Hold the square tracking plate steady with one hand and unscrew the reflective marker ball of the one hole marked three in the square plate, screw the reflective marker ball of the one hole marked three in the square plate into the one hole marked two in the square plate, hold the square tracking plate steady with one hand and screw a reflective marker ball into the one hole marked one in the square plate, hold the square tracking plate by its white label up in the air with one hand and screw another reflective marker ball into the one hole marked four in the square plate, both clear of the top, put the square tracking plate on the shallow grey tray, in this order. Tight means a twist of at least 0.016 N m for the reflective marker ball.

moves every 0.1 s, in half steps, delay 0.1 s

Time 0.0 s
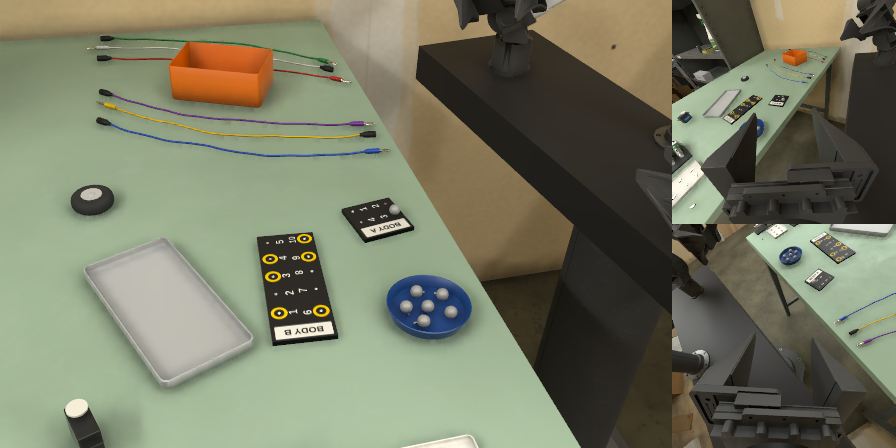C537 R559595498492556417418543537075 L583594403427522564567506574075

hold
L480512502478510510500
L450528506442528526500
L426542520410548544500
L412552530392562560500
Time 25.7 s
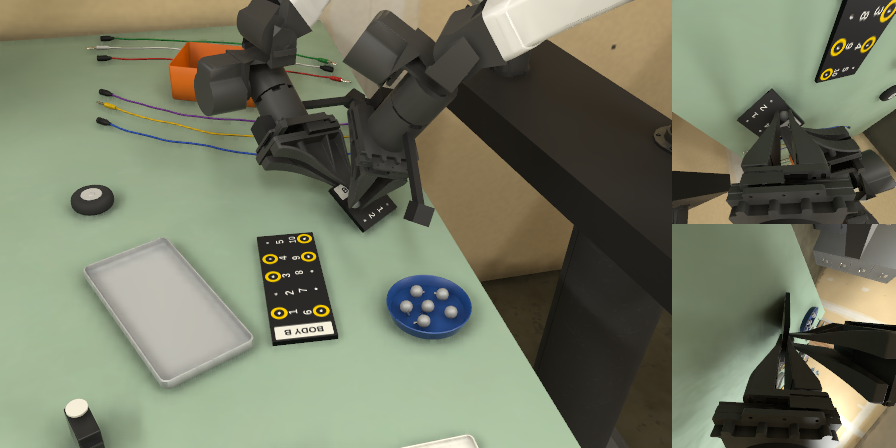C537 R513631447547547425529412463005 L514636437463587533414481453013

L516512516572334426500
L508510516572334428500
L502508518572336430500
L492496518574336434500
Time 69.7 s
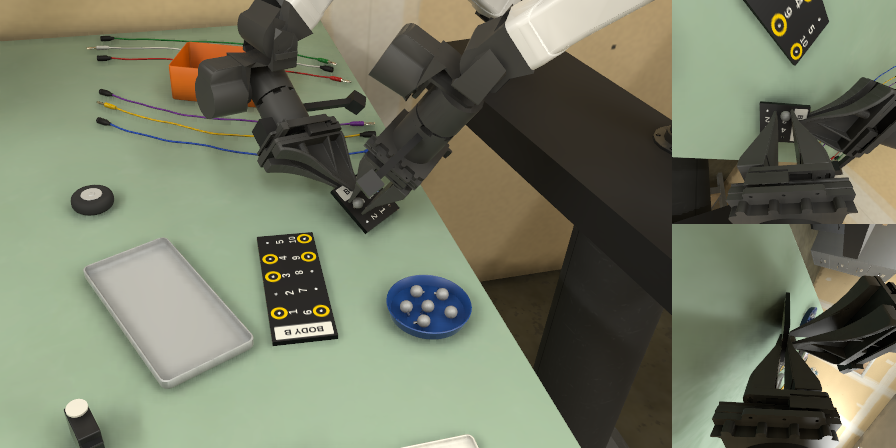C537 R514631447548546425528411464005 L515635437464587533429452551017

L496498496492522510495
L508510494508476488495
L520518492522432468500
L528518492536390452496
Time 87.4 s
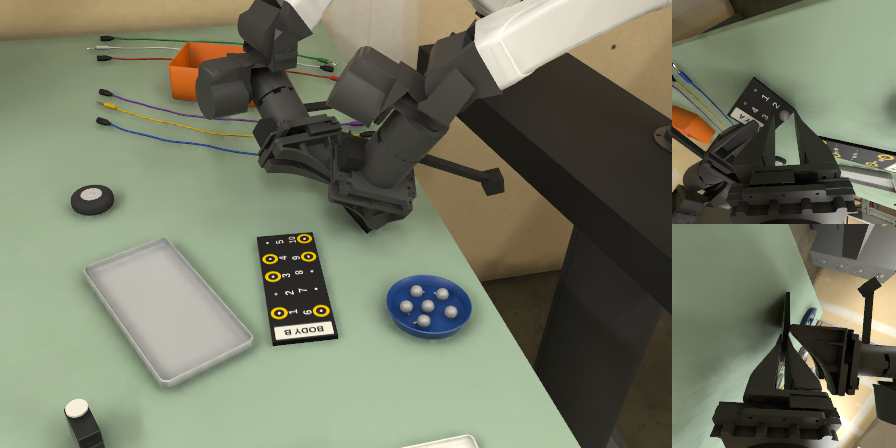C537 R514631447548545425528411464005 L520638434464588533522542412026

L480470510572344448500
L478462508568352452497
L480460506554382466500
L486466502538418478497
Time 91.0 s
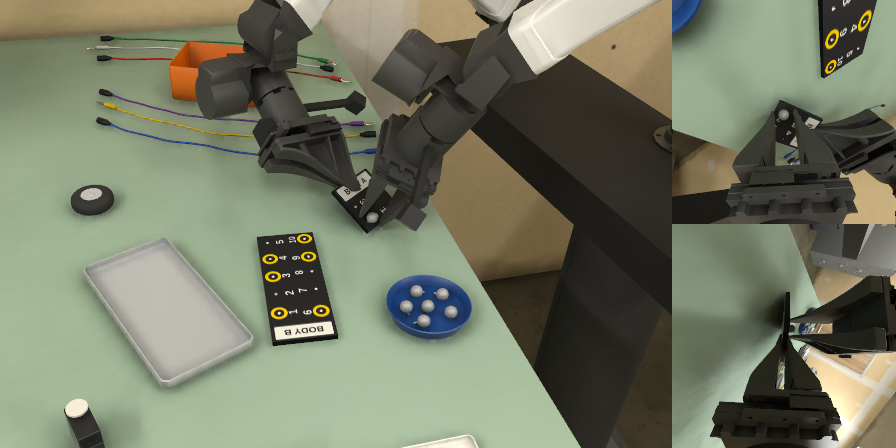C537 R514631447548545425528411464005 L520639434465588532406466490026

L522512502564334432500
L516510504564334432500
L512508510566336434500
L510508516566338434500
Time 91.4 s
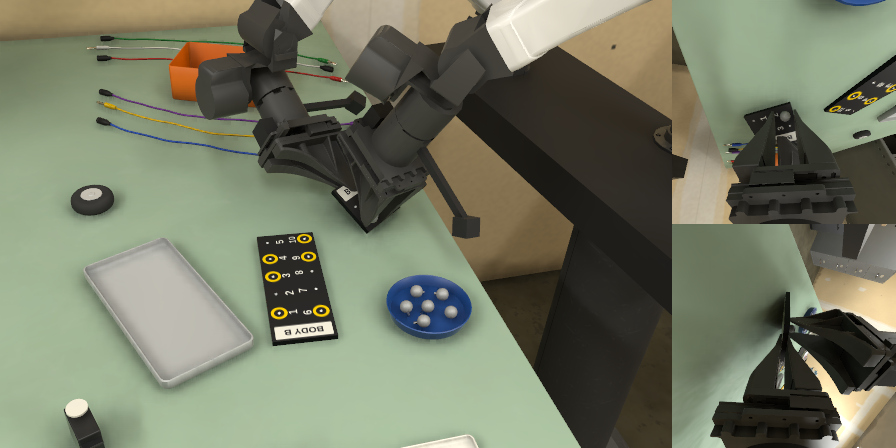C537 R514631447548545425528411464005 L520638434465588532435501424026

L506506520566340436500
L502510518566340436500
L496508518568340438500
L486488516572340442500
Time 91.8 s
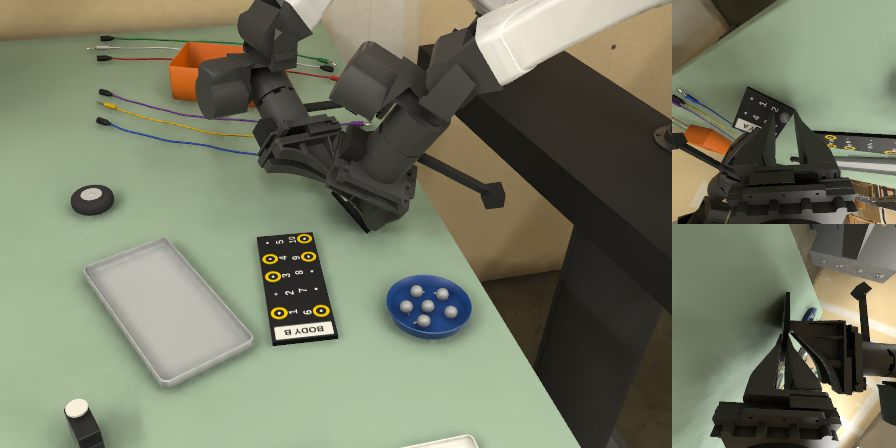C537 R514631447548545425528411464005 L520638434465588532503535406026

L478472514574342448500
L480470510572346448500
L478466508566356454497
L482462506552386466500
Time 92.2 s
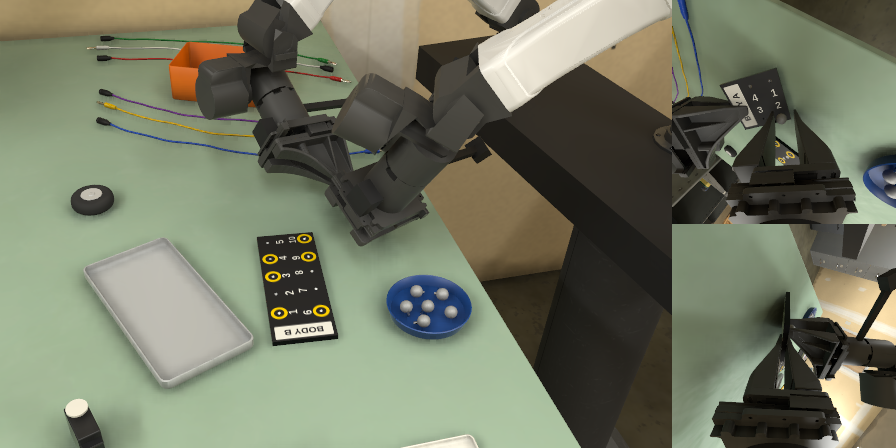C537 R514631447548545425528411464005 L521640434466588532569547445024

L488466504538420478500
L492480502524450488497
L496496502512478494500
L506508504492522506497
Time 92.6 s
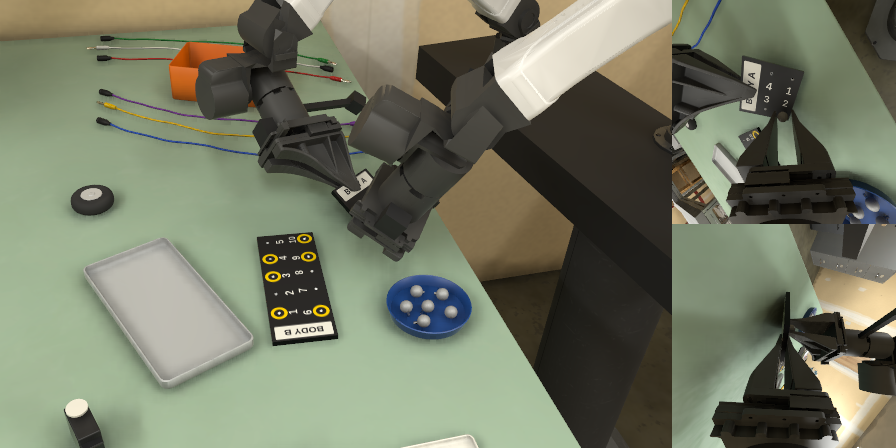C537 R514631447548545425528411464005 L520639435465588532587543475020

L514516502474568518500
L518520498456608530497
L516522490444636540500
L516524488438652546497
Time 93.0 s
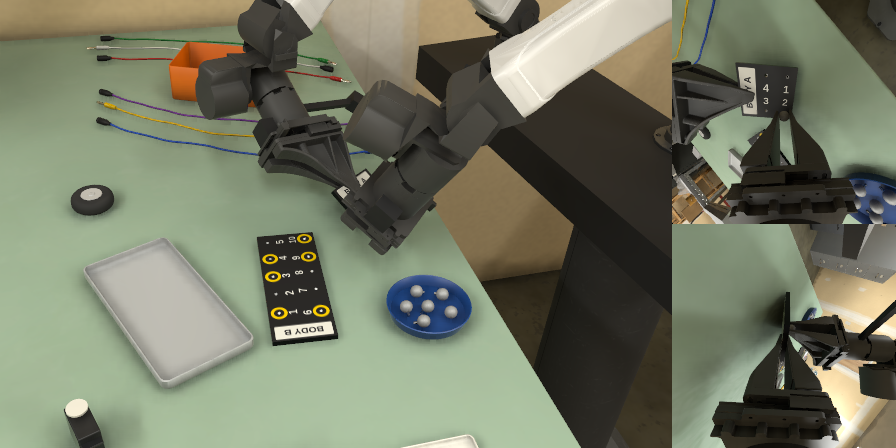C537 R514631447548545425528411464005 L520639435465588532569548445014

L512522484434662550500
L506520484432666554500
L500516484430666556500
L492500486430664560500
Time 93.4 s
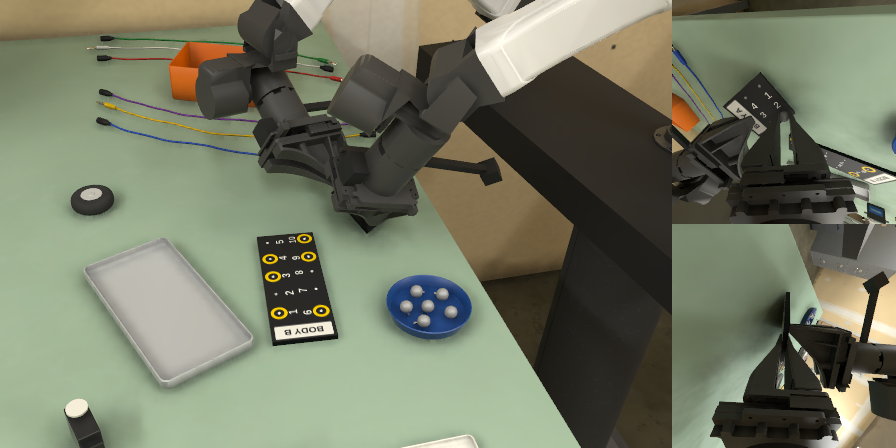C537 R514631447548545425528411464005 L520639435464588532502535406013

L484482488428664566500
L478476492428662568500
L474474496428664570500
L472472500430664572500
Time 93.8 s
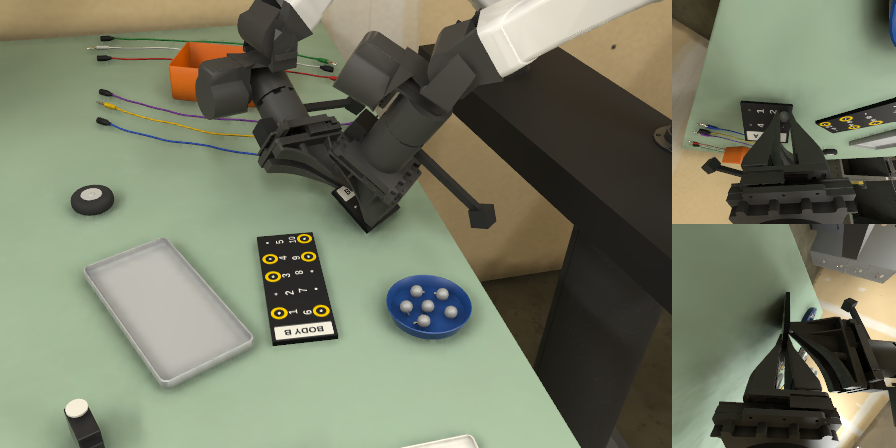C537 R514631447548545425528411464005 L520639434465588532433500426013

L470470502430664572500
L470468508430662572500
L470468510430662570500
L474468514432658570500
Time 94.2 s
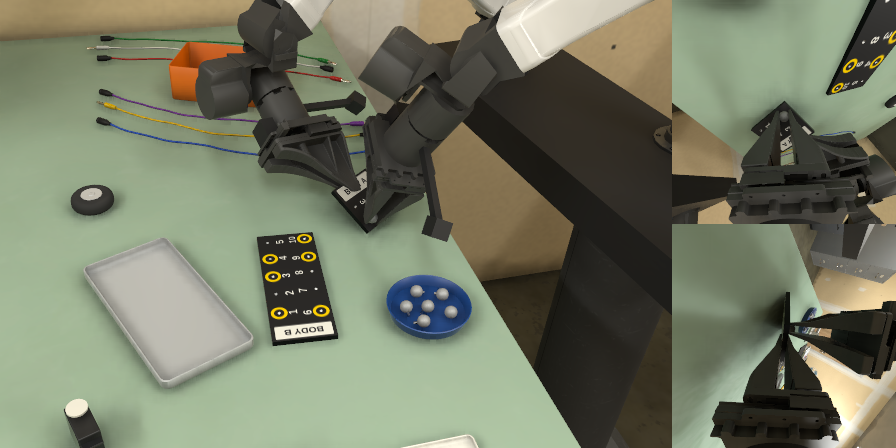C537 R514631447548545425528411464005 L520639434464588532407465492013

L478470514438650564500
L486474508454618552500
L492480500470582536500
L494480498
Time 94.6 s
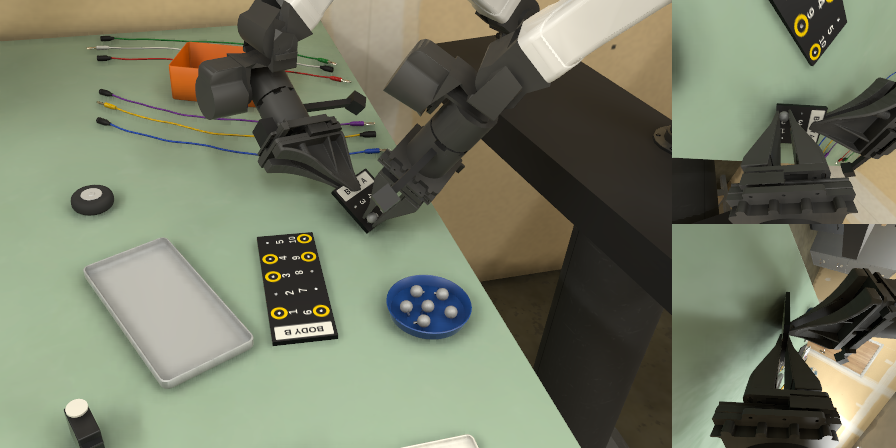C537 R514631447548545425528411464005 L519639434464588531429452552013

hold
hold
L510498504516468484513
L524514506532422462500
